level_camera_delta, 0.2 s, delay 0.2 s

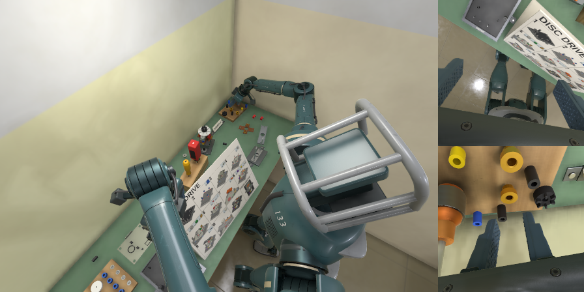R 65 878 989, -46 86 20, -41 0 -91, 29. L -124 526 170, 0 100 0, 23 0 97, 110. Base. Camera 958, -1 80 60, 100 1 0

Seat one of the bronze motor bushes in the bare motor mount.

R500514499501500499500 B500500500
